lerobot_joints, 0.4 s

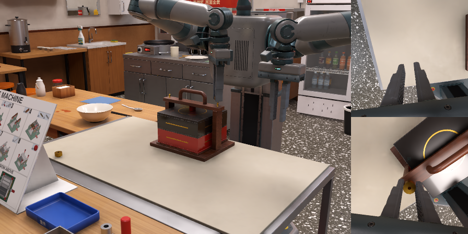R joints 110 -3 -97 96 -71 81 -39, 475 151 214, 0 0 -100, -71 -71 0, 25. L joints 123 66 -119 124 -79 84 53, 476 372 183, 0 0 -100, 0 -100 0, 19. Torso joints 680. Base. Camera 1533 827 517, -74 -61 -29, -63 78 -1
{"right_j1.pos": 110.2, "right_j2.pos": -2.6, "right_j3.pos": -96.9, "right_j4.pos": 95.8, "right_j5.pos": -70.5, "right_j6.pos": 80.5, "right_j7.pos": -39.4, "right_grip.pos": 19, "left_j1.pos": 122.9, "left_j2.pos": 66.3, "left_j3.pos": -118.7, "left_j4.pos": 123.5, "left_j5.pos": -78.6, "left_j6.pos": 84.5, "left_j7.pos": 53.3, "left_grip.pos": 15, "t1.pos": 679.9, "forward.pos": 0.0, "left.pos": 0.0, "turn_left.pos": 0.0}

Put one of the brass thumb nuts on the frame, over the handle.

{"right_j1.pos": 108.9, "right_j2.pos": -2.6, "right_j3.pos": -97.9, "right_j4.pos": 96.4, "right_j5.pos": -72.0, "right_j6.pos": 79.4, "right_j7.pos": -38.8, "right_grip.pos": 0, "left_j1.pos": 122.9, "left_j2.pos": 66.3, "left_j3.pos": -118.7, "left_j4.pos": 123.5, "left_j5.pos": -78.6, "left_j6.pos": 84.5, "left_j7.pos": 53.2, "left_grip.pos": 15, "t1.pos": 679.9, "forward.pos": 0.0, "left.pos": 0.0, "turn_left.pos": 0.0}
